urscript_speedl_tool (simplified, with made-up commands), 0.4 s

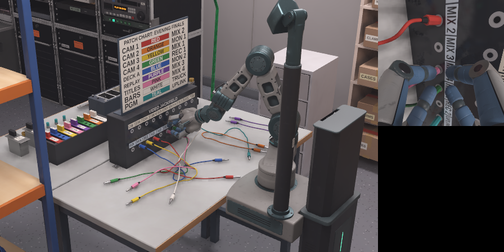R -59 1059 2220, -66 54 52, 13 -59 79, 26, tips 0 -23 158, 23 0 158, 0 23 158, -23 0 157. Base. Camera 2016, 0 43 90, 100 0 0

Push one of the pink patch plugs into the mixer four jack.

speedl(in_tool([-0.011, -0.011, 0.034, 0.00, 0.00, 0.00]), a=5)
rq_move(214)
set_thumb([0.000, 0.000, 0.000])
set_index([0.000, 0.000, 0.000])
set_middle([0.000, 0.000, 0.000])
set_ring([0.000, 0.000, 0.000])
set_base([0.000, 0.000, 0.000])
